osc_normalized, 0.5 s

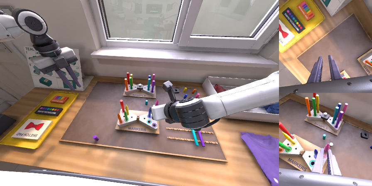R 427 -54 120, 57 21 -80, 33 -94 -1, 12. L 460 361 210, 0 0 -100, 87 -50 1, 21. Base. Camera 149 8 527, 68 6 -73, 9 -100 0

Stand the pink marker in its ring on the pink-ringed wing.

[0.000, 0.001, -0.082, 0.000, 0.000, 0.000, 1.00, 0.000, 0.000, 0.000, 0.000, 0.000, 0.000, 0.67, 0.000, 0.000, 0.000]
